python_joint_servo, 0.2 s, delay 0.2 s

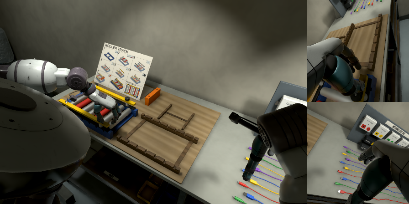R joints 105 59 -45 126 -111 102 -126, 636 -257 319, 0 0 -100, 100 0 0, 119, tips 21 -14 152, 30 130 154, 6 130 155. L joints 87 98 -61 131 97 -48 -9, 510 380 126, -1 0 -100, -75 66 1, 32, tips 20 -33 153, 30 -85 154, 6 -86 154. Torso joints 412. Base. Camera 128 -287 795, 59 55 -59, 72 -70 6
right.servo_j([1.826, 1.037, -0.785, 2.193, -1.932, 1.774, -2.196])
right.gripper.move(0.119)
right.move_thumb(0.021, -0.014, 0.152)
right.move_index(0.030, 0.130, 0.154)
right.move_middle(0.006, 0.130, 0.155)
left.servo_j([1.517, 1.718, -1.065, 2.295, 1.696, -0.845, -0.166])
left.gripper.move(0.032)
left.move_thumb(0.020, -0.033, 0.153)
left.move_index(0.030, -0.085, 0.154)
left.move_middle(0.006, -0.086, 0.154)
torso.move(0.412)
base.move(0.000, 0.000, 0.000)

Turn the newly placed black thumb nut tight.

right.servo_j([1.826, 1.035, -0.786, 2.191, -1.933, 1.775, -2.197])
left.servo_j([1.509, 1.779, -1.085, 2.244, 1.806, -0.822, -0.314])
left.gripper.move(0.035)
left.move_thumb(0.021, -0.030, 0.153)
left.move_middle(0.006, -0.086, 0.155)
